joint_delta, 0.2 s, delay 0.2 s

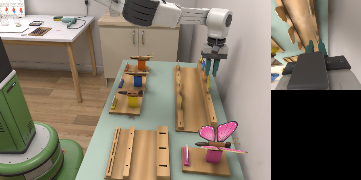R joints 39 76 -102 81 75 -80 -39, 929 -67 155, -1 -8 -100, 99 -11 0, 20. Torso joints 605. Base. Camera 630 -910 638, -2 83 -56, 100 2 -2

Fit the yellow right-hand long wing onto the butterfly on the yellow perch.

R500496498498495504500500 B500500500
